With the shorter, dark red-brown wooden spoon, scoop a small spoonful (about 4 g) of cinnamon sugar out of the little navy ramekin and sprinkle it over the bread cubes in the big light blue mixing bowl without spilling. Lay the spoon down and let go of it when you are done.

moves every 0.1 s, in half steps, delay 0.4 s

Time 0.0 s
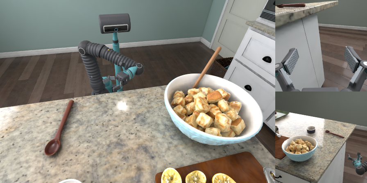C541 R459638418426507433433505575096e414615490

hold
R500494500
R500482500e500482500
R500466500e500464500
R500454500e500456500
R500450500e497458501
R498452499e497458501
R498454499e499458502
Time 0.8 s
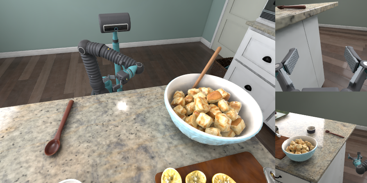C541 R459635418426507433434505575096e414614490

R500458500e500458500
R500460500e500458500
R500468500e503458499
R500482500e503468499
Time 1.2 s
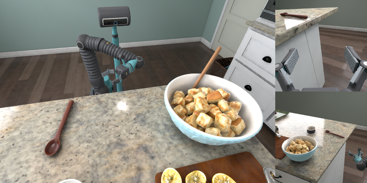C541 R459624418426507433434505575096e413605490

hold
hold
hold
hold
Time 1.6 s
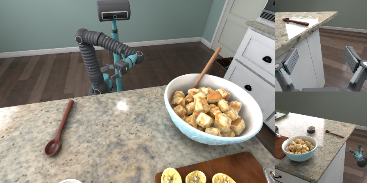C541 R459617418426507433434505575096e414595490

R498496495503498499500
R494492488504496497500
R491484478507494495500
R488478465512490493500
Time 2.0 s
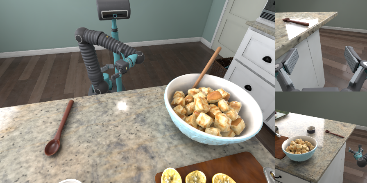C541 R459617418426507433434505575096e414594490

R482470449518486491500
R480466437520482490500
R476460426523478489500
R472460420526476488500
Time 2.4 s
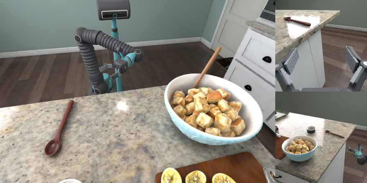C541 R458614415428512431431504573096e412594491

R470460414525474490500
R472464411525470490500
R471466408522468491500
R468468405520468492500
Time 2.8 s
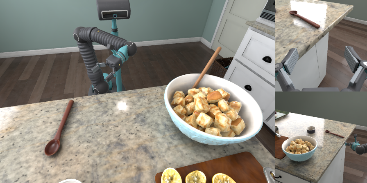C541 R453607400439529426423498563096e409595497

R468472400515468492500
R467474399512468490500
R466478406507470490500
R467484413503474493500
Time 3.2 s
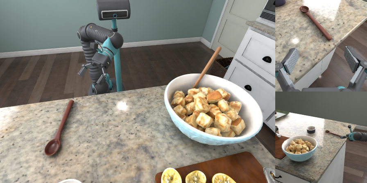C541 R447600381457547423411494546096e415595502

R473492427503478495500
R479496443500482496500
R485496462499486497500
R492498476498492499500
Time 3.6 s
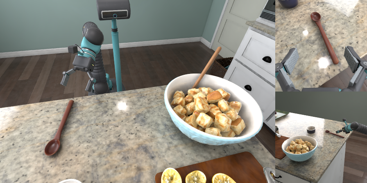C541 R440595361478556420403497525096e425593496

R496498489498496499500
hold
hold
R500502500
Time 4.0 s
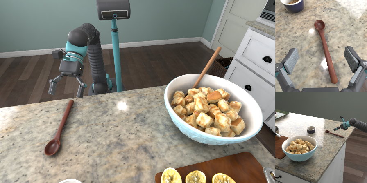C541 R435594350489557419401500513096e428593487

hold
hold
R498508499500500500460
R494520499500502500460
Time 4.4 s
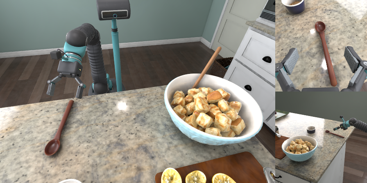C541 R435594349490557418401500512096e428593487

R489540499500502500460
R485554499500504500500
R481562498
R484560497500504500464
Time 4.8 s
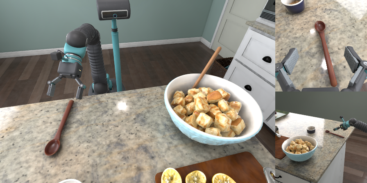C541 R435595349490557418401500512096e428593487

R487546498
R491528500
R496512500
hold
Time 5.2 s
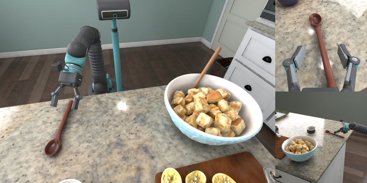C541 R431607348488557419401500515062e428593490

R500500500
hold
hold
hold
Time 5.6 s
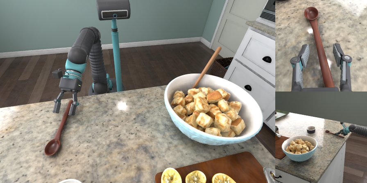C541 R430612348487557419401500516053e428593491

R501502498
R501506498
R500514496
R501516494
R501514494
R500510496
R499506497
hold
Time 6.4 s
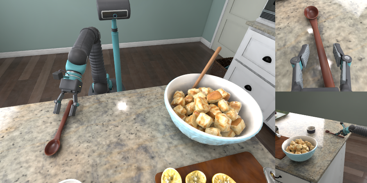C541 R430614348487557419401500516053e428593490

hold
R500500500500502500460
R500500500500502500460
R500500500502500501460
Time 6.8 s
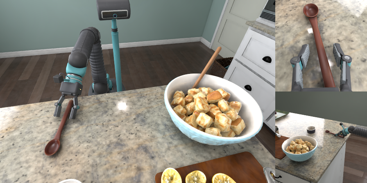C541 R430616347487557419401500516053e428593490

hold
R500500500500500500460
R500500500500500500466
R500500500500500500500
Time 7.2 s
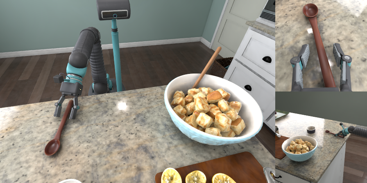C541 R430616347487557419401500516053e428593489

hold
hold
hold
R503494499499500497500
